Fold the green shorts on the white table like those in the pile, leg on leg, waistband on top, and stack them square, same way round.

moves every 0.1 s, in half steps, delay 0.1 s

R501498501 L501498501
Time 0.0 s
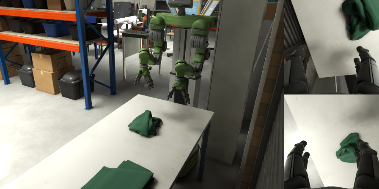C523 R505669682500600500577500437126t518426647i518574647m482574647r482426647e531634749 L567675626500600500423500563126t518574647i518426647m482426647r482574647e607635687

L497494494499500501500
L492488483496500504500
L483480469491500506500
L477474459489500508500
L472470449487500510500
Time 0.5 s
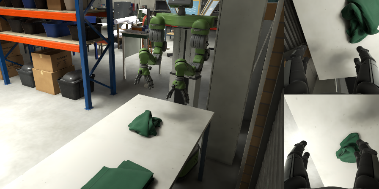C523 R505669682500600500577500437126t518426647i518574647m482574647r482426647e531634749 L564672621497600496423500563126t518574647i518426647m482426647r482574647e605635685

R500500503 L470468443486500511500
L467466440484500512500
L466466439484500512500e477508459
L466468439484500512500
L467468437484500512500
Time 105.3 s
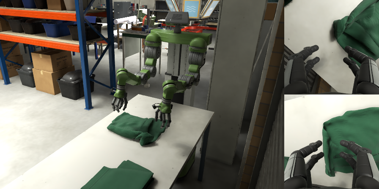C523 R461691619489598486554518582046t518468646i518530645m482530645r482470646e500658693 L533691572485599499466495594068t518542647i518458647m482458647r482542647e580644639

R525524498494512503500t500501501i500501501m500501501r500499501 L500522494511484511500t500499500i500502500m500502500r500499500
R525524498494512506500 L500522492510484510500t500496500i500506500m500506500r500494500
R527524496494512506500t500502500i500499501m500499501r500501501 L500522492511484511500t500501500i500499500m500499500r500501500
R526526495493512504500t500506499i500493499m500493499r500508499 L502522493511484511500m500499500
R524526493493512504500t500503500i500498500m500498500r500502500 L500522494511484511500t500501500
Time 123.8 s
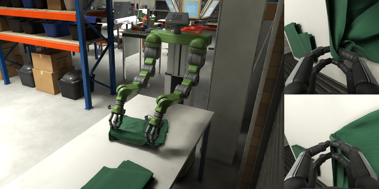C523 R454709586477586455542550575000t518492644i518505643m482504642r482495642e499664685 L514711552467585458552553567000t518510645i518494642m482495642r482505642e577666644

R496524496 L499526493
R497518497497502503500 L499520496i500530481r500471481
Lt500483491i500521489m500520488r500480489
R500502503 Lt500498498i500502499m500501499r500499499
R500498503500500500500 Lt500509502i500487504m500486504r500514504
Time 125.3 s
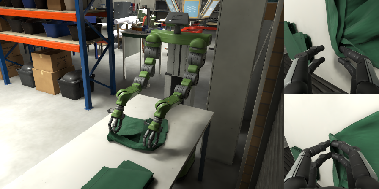C523 R453715584474585454542552574000t519492644i518505643m482504642r482495642e499664684 L513718550468585458552553567039t518528647i518473647m482473647r482527647e575665642

Lt500502500i500498500m500497500r500502500
Li500497500r500503500
Lt500502500
hold
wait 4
Ri500468478
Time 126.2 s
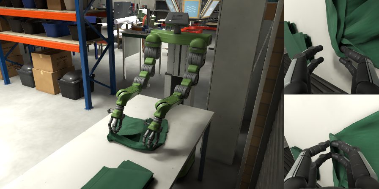C523 R453715584474585454542552574000t519492644i518505643m482504642r482495642e499664684 L513718550468585458552553567045t518530647i518469647m482470647r482530647e575665642

hold
L501498504
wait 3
L503488503503498500500t500501500m500499500
L504476504504496501500t500502500i500499500m500498500r500501500
L506464506504494501500
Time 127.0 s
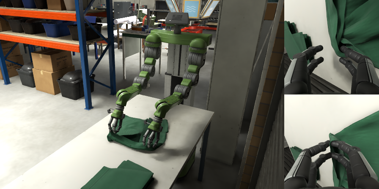C523 R453715584474585454542552574000t519492644i518505643m482504642r482495642e499664684 L514717550468586459552552568045t518531647i518469647m482470647r482530647e575665642

L507460507507492502500t500502500i500498500m500498500r500502500
L507458507507490502500
L508462509507488502500r500502500
L507472510508484503500m500499500
L507482510510480504500t500501500i500499500m500499500
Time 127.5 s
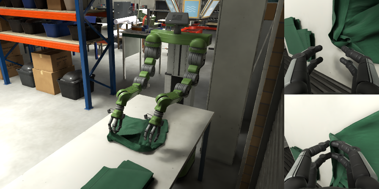C523 R453715584474585454542552574000t519492644i518505643m482504642r482495642e499664684 L515707552470587461545549575049t518533647i518468647m482468647r482532647e575662641

L505490511511476506500r500501500
L505492511510474507500t500501500i500498500m500499500r500501500
L507492510511472509500t500501500m500499500
L507492510510472510500t500501500m500498500r500501500
L507492510510472507500r500501500
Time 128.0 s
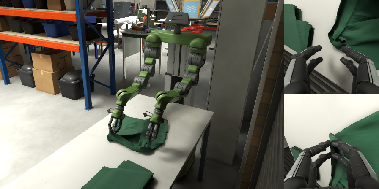C523 R453715584474585454542552574000t519492644i518505643m482504642r482495642e499664684 L517705554473589463523543587052t518534647i518466647m482467647r482533647e575660642

L507494513510472507500t500501500i500499500r500502500
L507492513510472507500
L507496513510470507500t500501500i500499500m500499500
L507494510510470507500t500501500
L507494510510472507500t500501500i500499500m500499500r500501500
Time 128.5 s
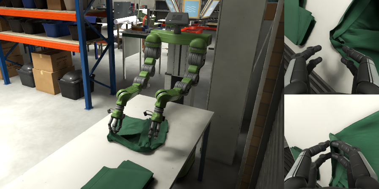C523 R453715584474585454542552574000t519492644i518505643m482504642r482495642e499664684 L518704556477591465496535593053t518535647i518465647m482465647r482535647e575659643

L505494511510472510500t500501500
L505496514511472509500t500501500i500498500m500499500r500501500
L508496514510472507500t500501500
L507496513510472507500t500501500m500498500r500501500
L507496513510472507500t500501500m500499500e500500500
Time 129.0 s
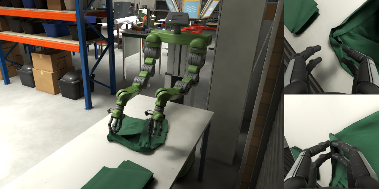C523 R453715584474585454542552574000t519492644i518505643m482504642r482495642e499664684 L520703559479592467469526592056t518536647i518464647m482464647r482536646e576658644

L505496514510472507500t500501500i500499500m500499500r500502500e500500500
L505498514510472507500t500501500m500499500
L505496514510472507500t500501500
L505498514510474507500i500499500
L504498513508476509500
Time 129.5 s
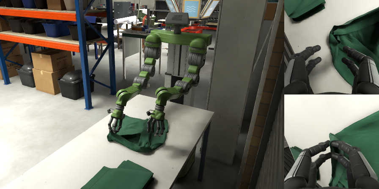C523 R453715584474585454542552574000t519492644i518505643m482504642r482495642e499664684 L521703562480593470445515582058t518537647i518463647m482463647r482537646e576657645

L504498510507480507500
L506498509506486503500
L503498506501492501500
hold
L500498503500500500500
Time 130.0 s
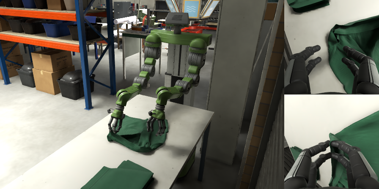C523 R453715584474585454542552574000t519492644i518505643m482504642r482495642e499664684 L522703564480594472434509575059t518537647i518463647m482463646r482538646e577657645

L501496501
hold
L499500504503496500500
L496500507503492500500i500501500m500501500r500499500
L490500510503490500500t500496499i500506499m500506499r500494499
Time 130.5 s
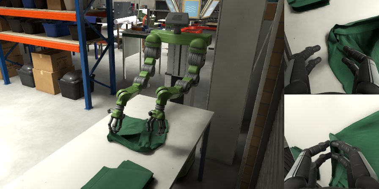C523 R453715584474585454542552574000t519492644i518505643m482504642r482495642e499664684 L522703564481594472434508574059t518537647i518463647m482463646r482538646e577657645

L489502511504486499500t500498500i500502500m500502500r500498500
L489504511506484500500t500495499i500507499m500506499r500494499
L487506510506482500500t500490499i500514498m500513498r500487498
L487508510506482500500t500498500i500503500m500503500r500497500
L489510508506482500500t500494499i500508498m500508499r500492499
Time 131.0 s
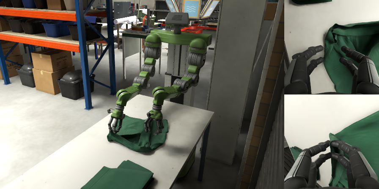C523 R453715584474585454542552574000t519492644i518505643m482504642r482495642e499664684 L518704566485595474423505564040t518529646i518473646m482472645r482528645e574655645

L491512506506482500500t500503501i500494501m500494502r500505502
L491514506507482499500t500501501i500496501m500497501r500503501
L493516504507482499500
L493518501506482500500i500499500m500501500r500500501
L493520501506482500500t500496499i500506499m500506499r500494499
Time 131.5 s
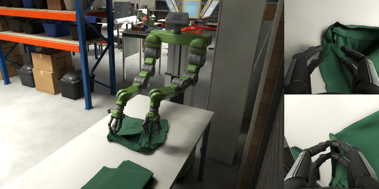C523 R453715584474585454542552574000t519492644i518505643m482504642r482495642e499664684 L516709567490597478414502551045t518531647i518470647m482470646r482530646e570652643

L493522501506482500500t500498500i500502500m500502500r500498500
L494524500506484500500t500495499i500506499m500506499r500494499
L497526497504486501500t500491498i500512497m500512497r500488497
L499532496503490500500t500499500i500502500m500502500r500498500
L499538496500496500500t500502501i500496501m500496501r500504501
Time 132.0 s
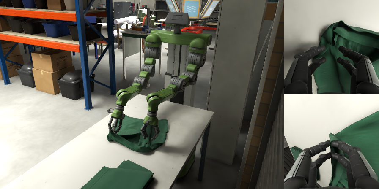C523 R453715584474585454542552574000t519492644i518505643m482504642r482495642e499665684 L514715566492598482407500538028t518523645i518479645m482480645r482521645e567649640

L499536496i500493502
L500530497
hold
L503504503
hold
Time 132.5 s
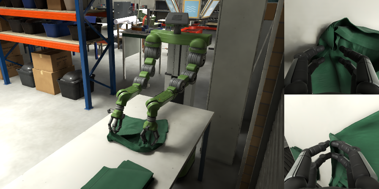C523 R453715584474585454542552574000t519492644i518505643m482504642r482495642e499665684 L514723565493598482407500537038t518527647i518473646m482473646r482527647e565650638

hold
hold
L500496497t500498500i500503500m500503500r500497500
L499496493t500493498i500509498m500509498r500490498
Re499494496 L497494489t500498500i500502500m500502500r500498500e490490484
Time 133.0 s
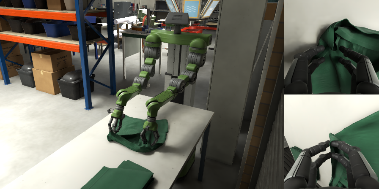C523 R453715584474585454542552574000t519492644i518505643m482504642r482495642e499665684 L514723565493598482407500537037t518527647i518474646m482474646r482527647e565650637

Re499492496 L497496491t500490497i500513496m500513496r500487496e492494486
Lt500493498i500510497m500510497r500490497
Lt500502501i500497501m500497501r500503501
L503496503
Lt500504502i500494503m500494503r500505503
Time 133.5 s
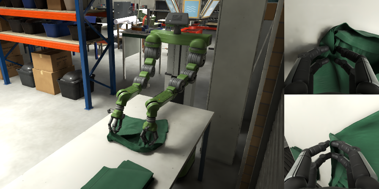C523 R453715584474585454542552574000t519492644i518505643m482504642r482495642e499664684 L513723562493598482407500537021t518520645i518483645m482483644r482517645e564649635

Lt500496499i500506499m500505499r500494499
Lt500488497i500517495m500517495r500482495
Lt500499500i500500501m500500501r500501500
Lt500495499i500507498m500507498r500492498
Lt500485494i500519491m500519491r500480491
